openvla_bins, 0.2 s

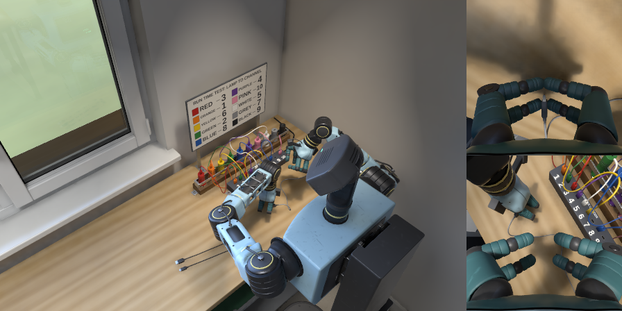R 229 47 1568, -48 68 55, -17 -69 70, 24, tips 19 -20 109, 19 20 109, -19 20 109, -19 -20 109. L 139 213 1601, 1 71 70, 27 -68 69, 0, tips 19 6 109, 19 -7 108, -19 -10 110, -19 11 110. Base. Camera 1294, -2 -71 -70

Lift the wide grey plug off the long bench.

128 128 128 128 128 128 55 128 128 128 128 128 128 128 128 128 128 128 128 128 134 133 128 128 128 0 128 128 128 128 128 128 128 128 128 128 128 128 128 128 128
